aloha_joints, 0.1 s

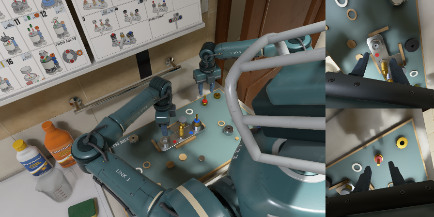R joints 100 32 -112 74 -77 77 -126, 559 -207 938, 0 0 -100, -26 -97 0, 42. L joints 91 25 -92 94 -89 88 -55, 464 67 962, 0 0 -100, 82 -57 0, 50. Torso joints 396. Base. Camera -57 310 1661, 63 -29 -72, -50 -86 -9
[1.594, 0.433, -1.604, 1.649, -1.553, 1.544, -0.962, 0.45, 1.748, 0.558, -1.955, 1.299, -1.342, 1.338, -2.194, 0.38, 0.396, 0.000, 0.000, 0.000]

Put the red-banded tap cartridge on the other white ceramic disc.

[1.582, 0.567, -1.610, 1.705, -1.568, 1.534, -0.646, 0.45, 1.746, 0.549, -1.953, 1.291, -1.342, 1.337, -2.193, 0.38, 0.396, 0.000, 0.000, 0.000]
